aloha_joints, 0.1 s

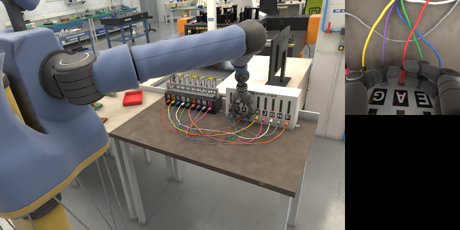R joints 97 41 -124 77 -59 9 35, 902 -425 41, 8 1 -100, -5 100 1, 3, tips 0 -14 159, 15 10 160, -15 13 161. Torso joints 794. Base. Camera -346 -898 779, 70 55 -47, 57 -81 -10
[1.698, 0.721, -2.158, 1.350, -1.022, 0.154, 0.608, 0.02, 0.000, -0.014, 0.159, 0.015, 0.010, 0.160, -0.015, 0.013, 0.161, 0.794, 0.000, 0.000, 0.000]

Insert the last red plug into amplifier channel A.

[1.692, 0.709, -2.158, 1.328, -1.023, 0.161, 0.602, 0.00, 0.000, 0.009, 0.143, 0.015, -0.007, 0.150, -0.015, -0.008, 0.149, 0.794, 0.000, 0.000, 0.000]
